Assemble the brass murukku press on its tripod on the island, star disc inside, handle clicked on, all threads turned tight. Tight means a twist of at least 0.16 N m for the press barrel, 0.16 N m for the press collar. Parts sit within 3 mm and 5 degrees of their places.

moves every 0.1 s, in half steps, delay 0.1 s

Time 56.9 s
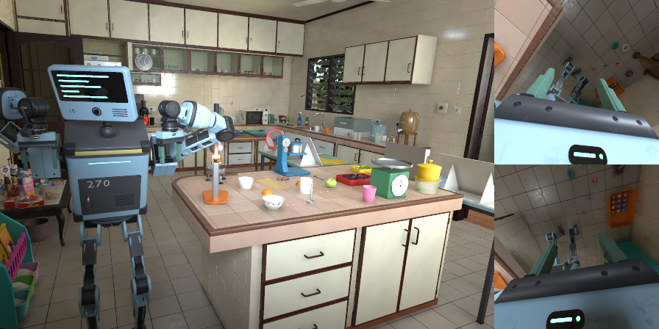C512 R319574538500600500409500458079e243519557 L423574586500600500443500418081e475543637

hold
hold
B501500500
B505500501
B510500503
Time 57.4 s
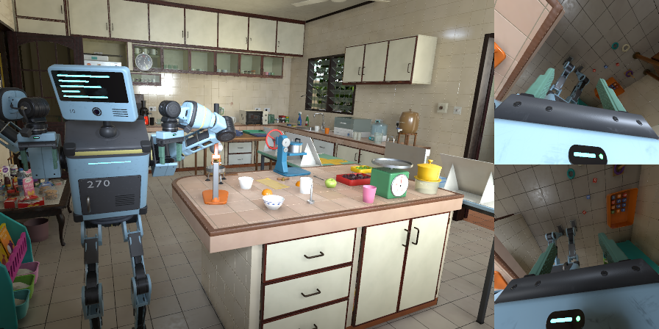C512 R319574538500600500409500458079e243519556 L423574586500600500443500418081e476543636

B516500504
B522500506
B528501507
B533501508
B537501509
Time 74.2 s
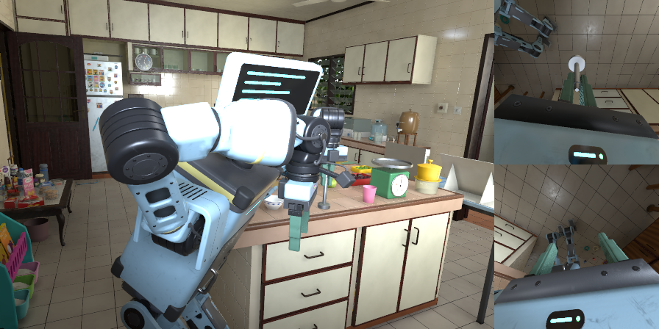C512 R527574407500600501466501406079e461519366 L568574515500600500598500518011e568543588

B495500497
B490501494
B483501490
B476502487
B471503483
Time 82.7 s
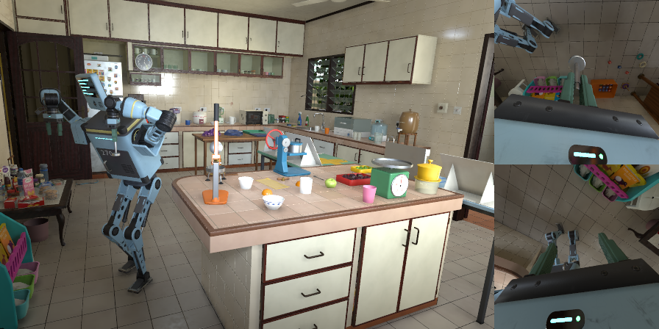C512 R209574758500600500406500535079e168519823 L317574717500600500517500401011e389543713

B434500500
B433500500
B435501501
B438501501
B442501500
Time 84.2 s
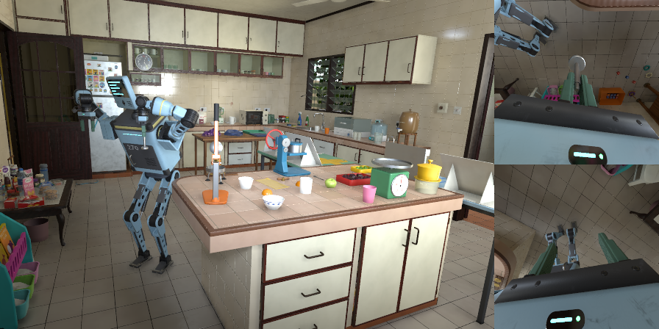C512 R231574815500600500406500535079e191519882 L338574774500600500517500402011e412543773

hold
hold
B500500501
B498503507
B494508517
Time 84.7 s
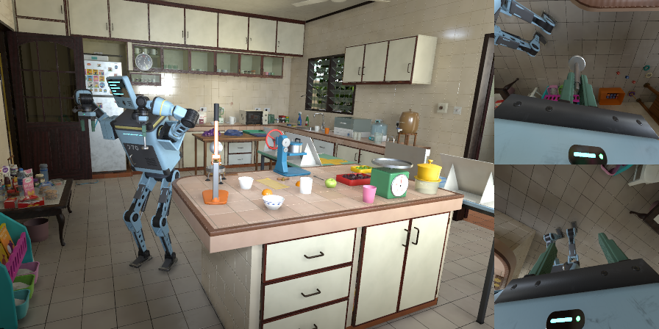C512 R231574814501600500406500534079e191519881 L339574774500600500518500402011e413543774

B490513528
B486518539
B482523549
B479527558
B476530566
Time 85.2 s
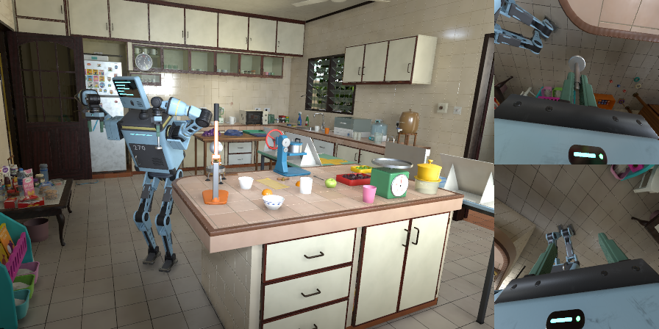C512 R251574807501600500402500521079e200519870 L363574782500600500531500405011e432543788

B474532571
B472533575
B471534578
B470534579
B471534578
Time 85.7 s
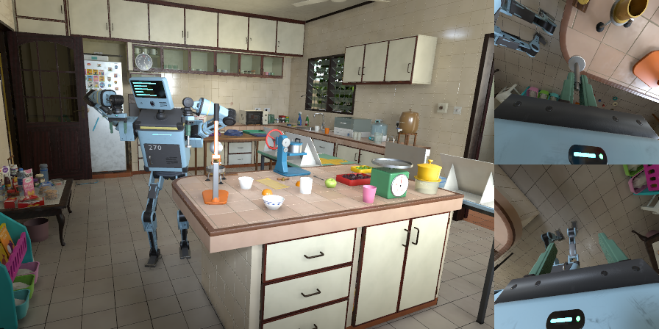C512 R293574801500600501400500493079e226519848 L408574808500600500556500417011e471543831

B472533575
B474531570
B477529564
B480526557
B483522548
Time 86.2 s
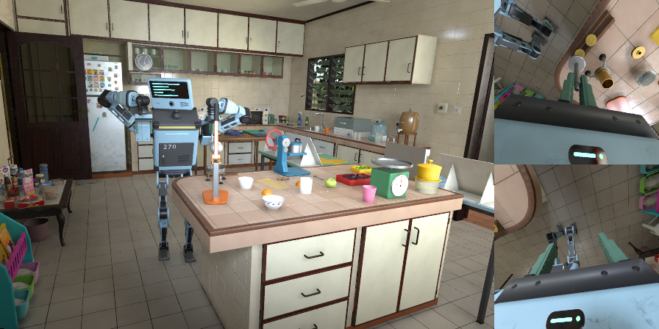C512 R333574807500600500405500467079e257519834 L442574843500600499576500435011e498543884

B486517538
B490512528
B495507517
hold
hold
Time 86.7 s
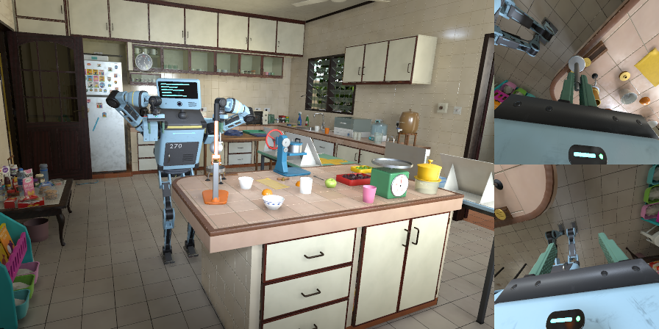C512 R349574812500600500410500457079e272519830 L453574861500600499583500443011e505543912

hold
hold
hold
hold
hold
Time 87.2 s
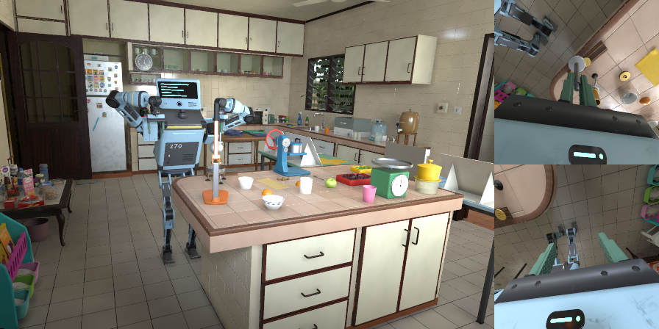C512 R348574812500600500410500457079e272519830 L453574860500600500582500443011e505543911

hold
hold
L500500483
L500500463
L501502437
L501504420
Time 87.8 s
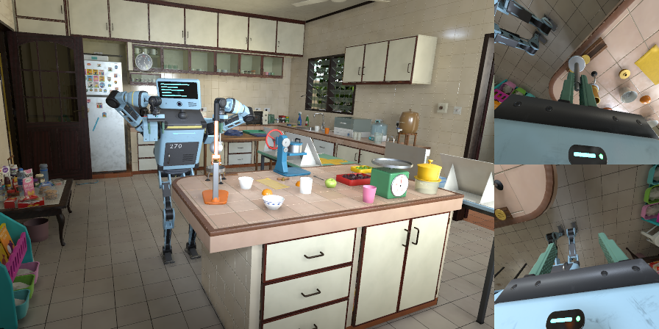C512 R348574812500600500410500457079e272519830 L453574852500600500582500443011e503543906

L500504408e475490436
L501504403e470488435
L501502400
L502502402
L502504402
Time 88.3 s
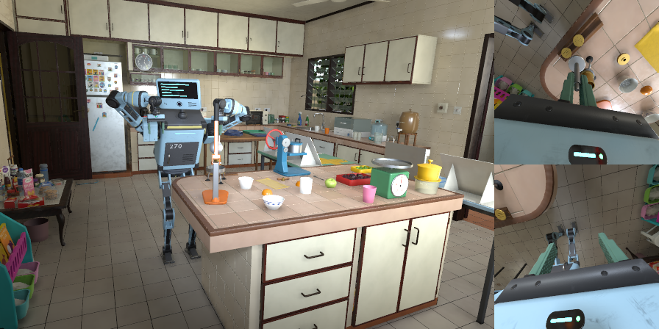C512 R348574812500600500410500457079e272519830 L454575827500600500582501443011e495541888

L501504400
L499504401
L500506406
L501524427
L501538454e481514471
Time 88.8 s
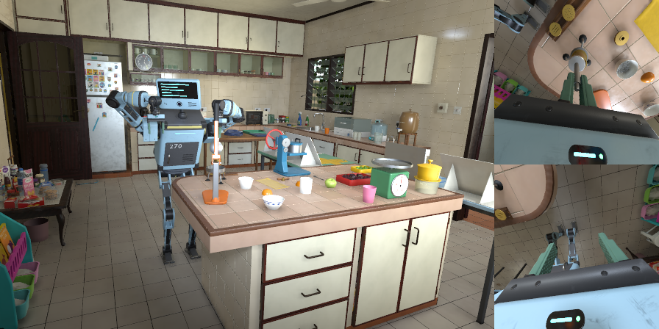C512 R348574812500600500410500457079e272519830 L454578802500600501582501443011e484543870

L502532479e495508489
L501518494
L498508501
L500506500
hold
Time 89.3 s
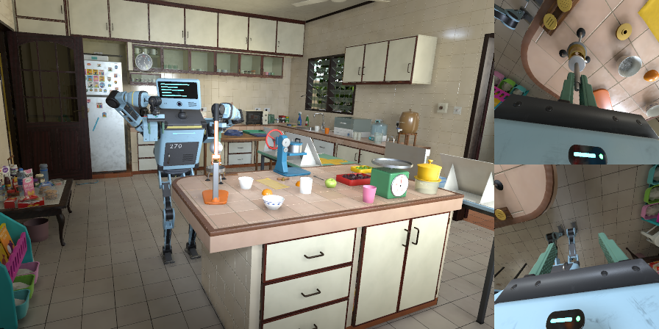C512 R348574812500600500410500457079e272519830 L454584800500600500582500443011e483545869

hold
hold
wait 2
L500516500
L500532500
L500538500
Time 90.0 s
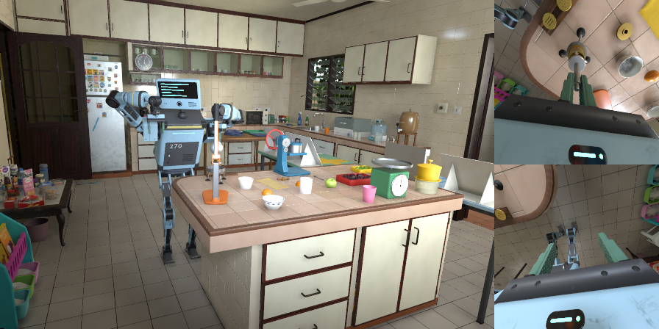C512 R348574812500600500410500457079e272519830 L454586799500600500582500443011e484546869

L500532500
L500524500
L500516500
hold
hold
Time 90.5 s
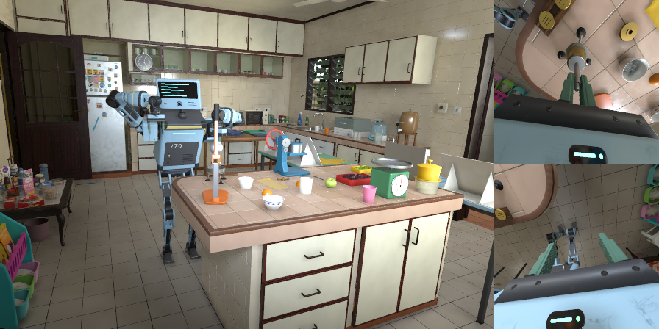C512 R348574812500600500410500457079e272519830 L454593799500600500582500443011e486549869

hold
L498520501
L498542501
L500562500
L502568499
L500558500
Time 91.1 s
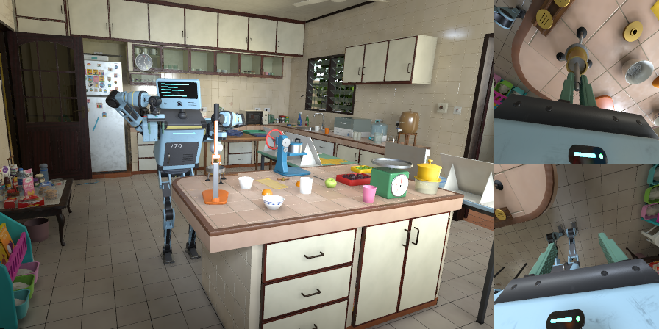C512 R348574812500600500410500457079e272519830 L454601799500600500582500443011e487553868

L498540501
L498520501
L500506500
hold
L500500500
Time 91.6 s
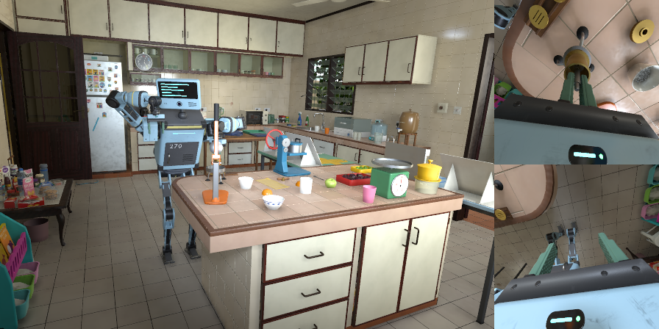C512 R348574812500600500410500457079e272519830 L454611799500600500582500443011e489558868

hold
hold
L500500500502500499518
hold
hold
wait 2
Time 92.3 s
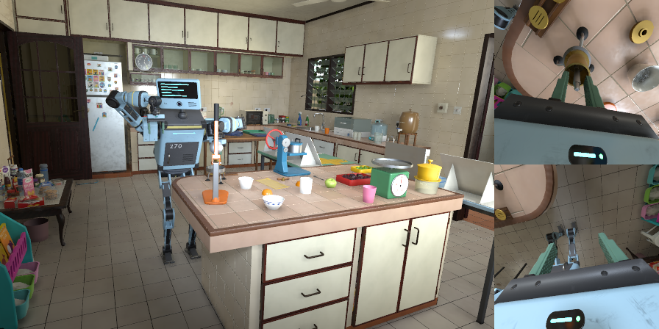C512 R348574812500600500410500457079e272519830 L454611799500600501582500443029e488558868

hold
L500480500500500500503
L501456502500500500514e496472508
L504428505
L511420512500500500524
L535460534
L562514554500500500523
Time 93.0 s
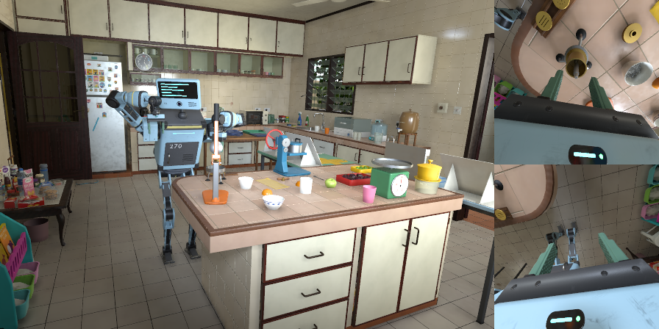C512 R348574812500600500410500457079e272519830 L455597800500600500582500443057e487551869

L577550555
L581560542500500500504
L581566525
L583568511
L585570497e519532523
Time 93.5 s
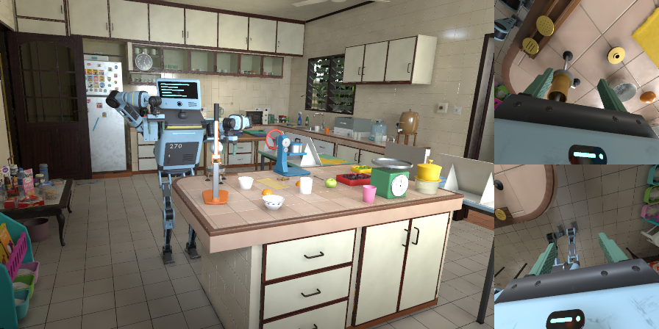C512 R348574812500600500410500457079e272519830 L476610812500600500582500443084e502560885

L585568487e509528506
L580564471
L575562457
L566560444
L556560444
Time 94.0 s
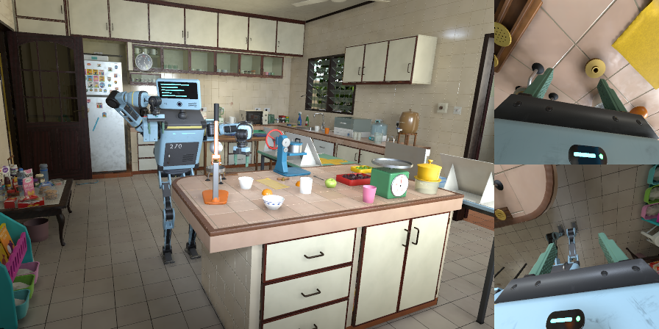C512 R348574812500600500410500457079e272519830 L496626807500600500582500443084e502567883

L535558460
L516554481
L504534492
L500514497
hold
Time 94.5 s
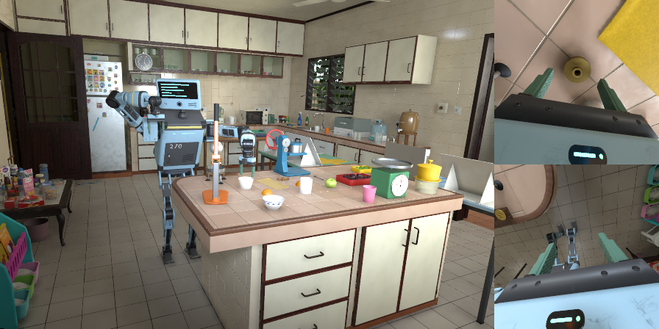C512 R348574812500600500410500457079e272519830 L505640798500600500582500443084e497576874

hold
L500500500
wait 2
L500518500500500500494
L500536500
L501546502500500500492
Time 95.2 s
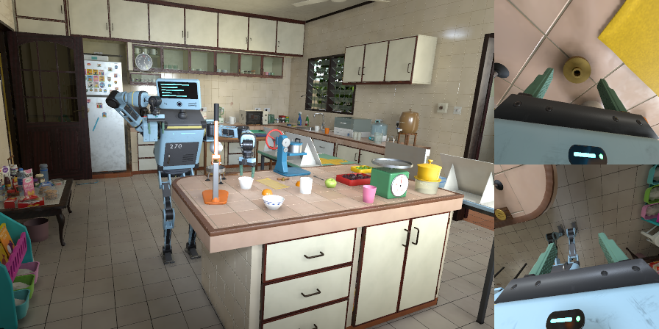C512 R348574812500600500410500457079e272519830 L505643798500600500583500444078e497578874

L503540500
L502526499
hold
hold
L500500500500500500492
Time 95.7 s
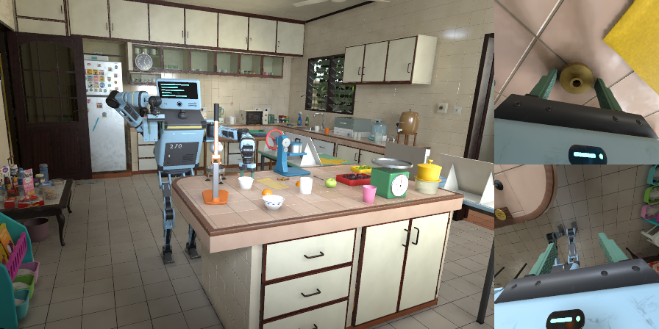C512 R348574812500600500410500457079e272519830 L505650798500600500583500444072e496581873

hold
L500500500500500500492
hold
L500500500500500500492
hold
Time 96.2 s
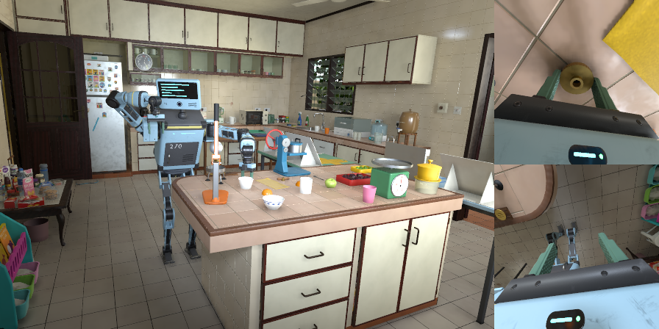C512 R348574812500600500410500457079e272519830 L505650798500600500583500444059e496581873

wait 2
L500480500
L500456500
L497426500
L493408500
L488396501500496500500e500444507
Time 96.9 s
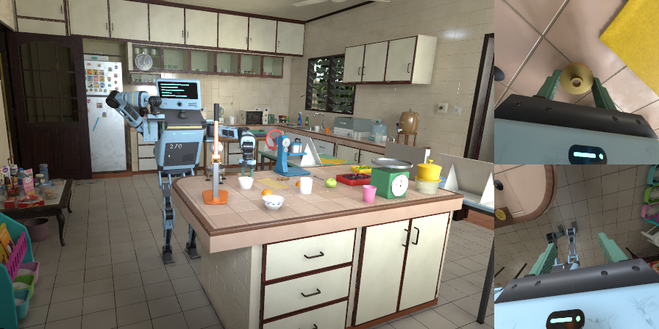C512 R348574812500600500410500457079e272519830 L505639798500600500583500444059e497574875

L483394500500494500500e496442505
L474396499500492500500
L463402500501490502500
L450406502500486500500
L438412503500482500500
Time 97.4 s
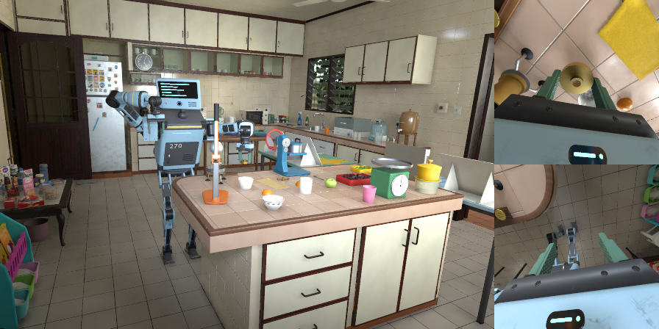C512 R348574812500600500410500457079e272519830 L498612798500600499587500450059e496560875

L424426501500478500500
L413440500501474502500
L402454502501472502500
L401462503500472500500e475466486
L398466503500470500500e470466482
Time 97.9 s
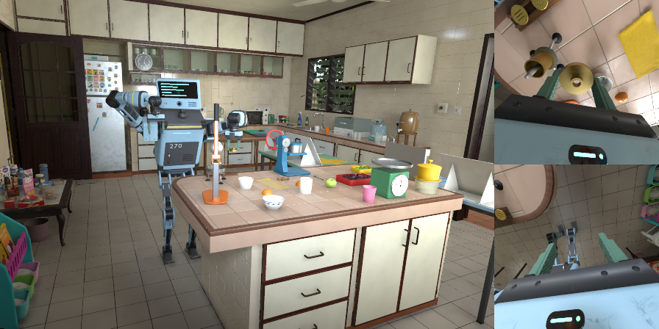C512 R348574812500600500410500457079e272519830 L475595799500600500596500471059e490551873

L401472503500470500500e469472481
L418496503500476500500e478488484
L444520501500484500500e488500487
L471526501501492502500e497508492
L493516500e502506499
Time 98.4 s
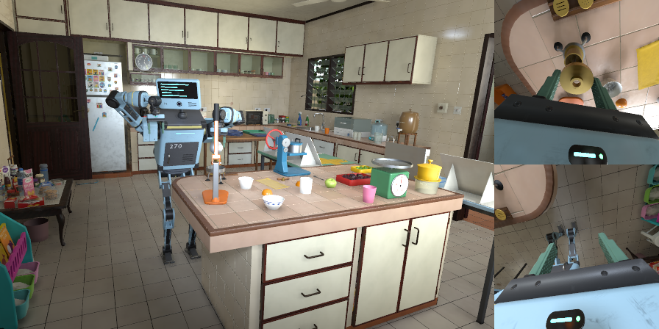C512 R348574812500600500410500457079e272519830 L454593799501600500600499491059e485548869

L500508500e502502503
L500504500
L500504500
hold
hold
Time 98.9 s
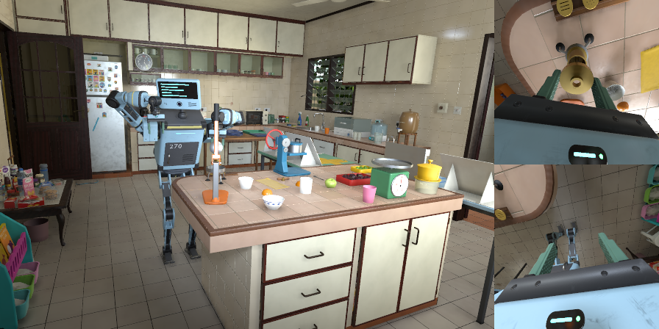C512 R348574812500600500410500457079e272519830 L454596799500600500600500492059e486549869

hold
hold
L501514502
L503530500
L503538500
L500534500
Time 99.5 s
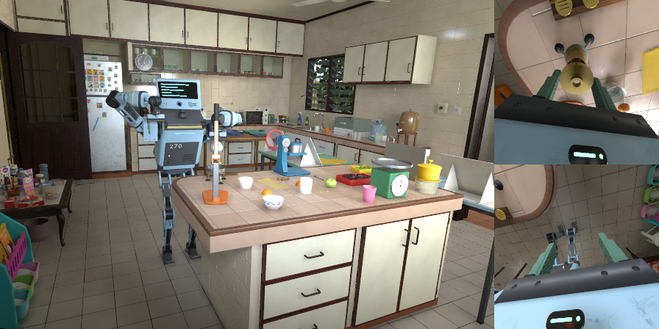C512 R348574812500600500410500457079e272519830 L454601800500600500600500492059e487551869

L500528500
L500524500
L500524500
L500522500
L501524502
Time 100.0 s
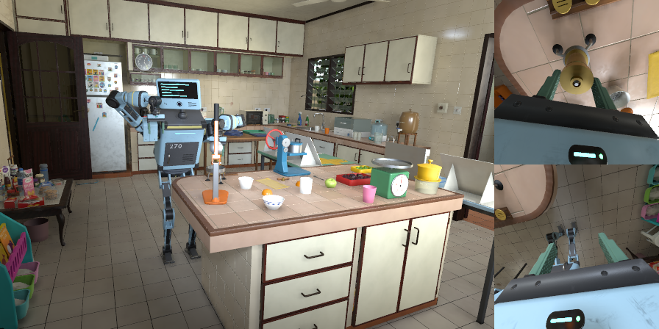C512 R348574812500600500410500457079e272519830 L454608799500600500600500492059e488554869

L498524501
L498520501
L500514500
L502508499
L500504500
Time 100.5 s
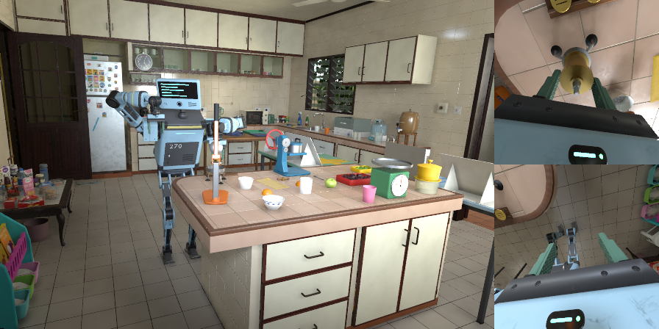C512 R348574812500600500410500457079e272519830 L454613800500600500600500492059e489557868

hold
hold
L500502500500542500500
L500502500500582500500
L500502500500598500500e504508502
L500502500500600500500
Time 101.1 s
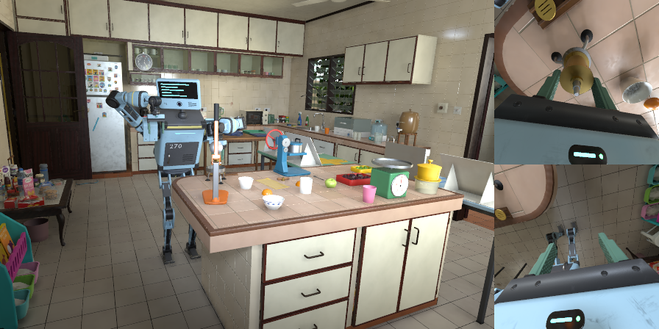C512 R348574812500600500410500457079e272519830 L454613800500600500589500455059e489558868

L500502500500602500500
L500502500500602500500
L500502500501600502500e503510500
L500502500501600502500
L500502500502600499500
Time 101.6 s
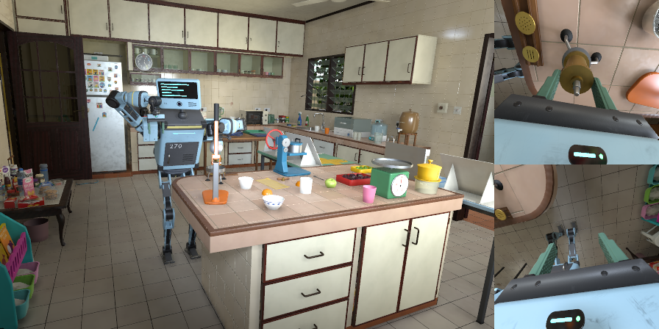C512 R348574812500600500410500457079e272519830 L454613800500600499507499400059e490561868

L500502500502600499500
L500502500503600500500e499504498
L500502500503602500500
L502502499502600499500
L502502499502600499500
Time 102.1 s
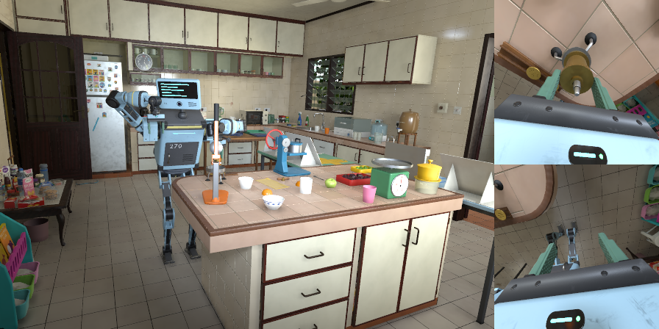C512 R348574812500600500410500457079e272519830 L454613800500600499424499435059e490563868

L502502499502600499500
L500502500502600499500e499500498
L500502500502600499500
L499502498502594499500
L499502498500560497500
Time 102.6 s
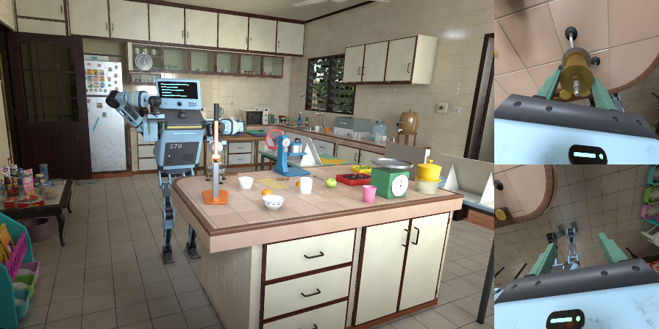C512 R348574812500600500410500457079e272519830 L454613800500600500402499521059e490565867

L499502498499522498500
hold
hold
L499504498499500498510
hold
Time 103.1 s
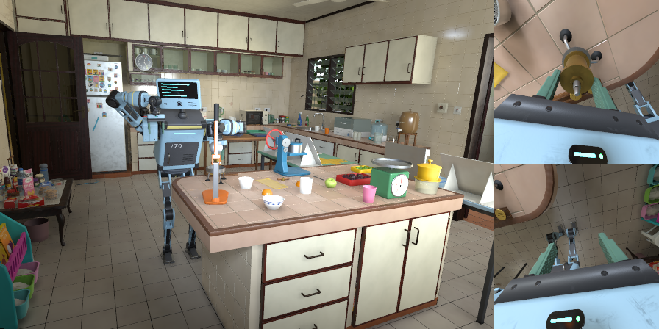C512 R348574812500600500410500457079e272519830 L454613800500600500405500531067e490565867

hold
hold
L501498502500492500500
L500498500500454500500
L502500499500416500500
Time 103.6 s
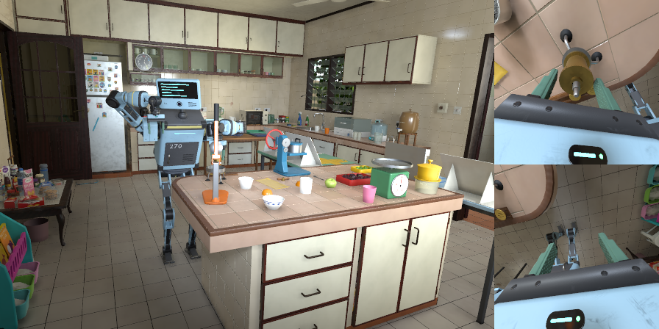C512 R348574812500600500410500457079e272519830 L454613800500600500402500517069e490565867

L500500500500398500500
L500500500500394500500e501488502
L500500500499392498500
L500498500499392498500
L500500500498394501500
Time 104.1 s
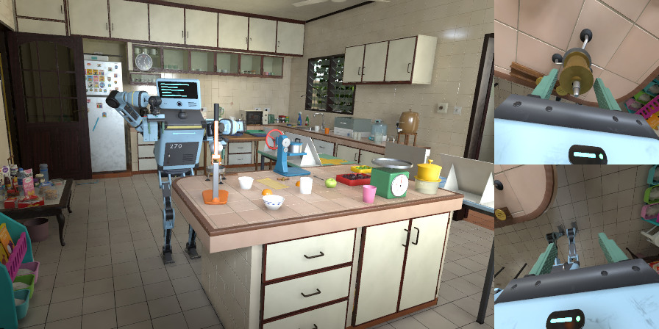C512 R348574812500600500410500457079e272519830 L454613800501600500431501428069e490563867

L500500500498394501500e501490504
L500500500500394500500
L500498500500394500500
L500500500500392500500
L500500500499392498500e498484504
